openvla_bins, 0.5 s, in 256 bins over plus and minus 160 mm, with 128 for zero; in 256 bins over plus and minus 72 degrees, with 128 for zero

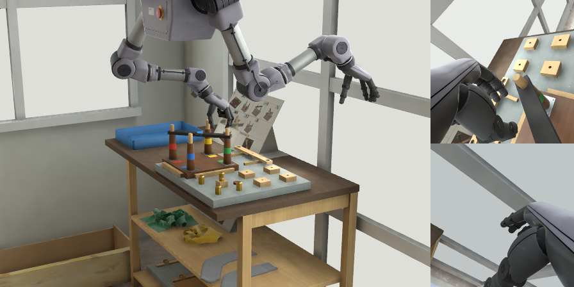R 501 -158 2372, 0 96 27, 90 -12 42, 96, tips 15 -12 123, 26 105 124, 5 106 125, -16 106 122, -40 102 103. L 20 -75 2767, 2 95 30, -99 -3 14, 43, tips 15 -17 124, 23 -75 125, 5 -75 126, -11 -40 66, -27 -37 59. Base. Camera 1716, 0 -96 -27

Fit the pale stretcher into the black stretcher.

128 128 128 128 128 128 255 128 128 128 128 128 128 128 128 128 128 128 128 128 128 128 205 156 176 126 95 119 115 128 128 128 128 128 128 128 128 128 128 128 128 128 128 128 128 128 128
